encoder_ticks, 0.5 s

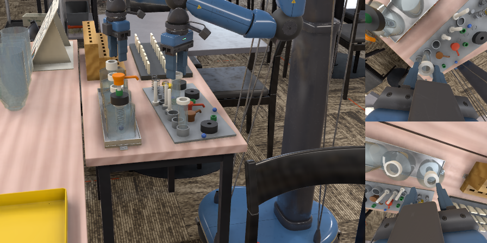R joints -14 19 81 0 -100 -11, 540 -97 161, 1 0 -100, 43 -90 0, 51. L joints -8 -6 117 0 -110 -42, 392 172 185, 2 0 -100, -76 -65 -1, 39. Torso joints 828. Base. Camera 664 1560 697, -19 -88 -43, -98 20 1
1884,2267,2975,2050,906,1920,51,1959,1982,3379,2049,796,1575,39,828,0,0,2048

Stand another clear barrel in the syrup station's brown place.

1811,2148,3084,2051,911,1776,51,1924,2123,3343,2049,749,1762,36,828,0,0,2048
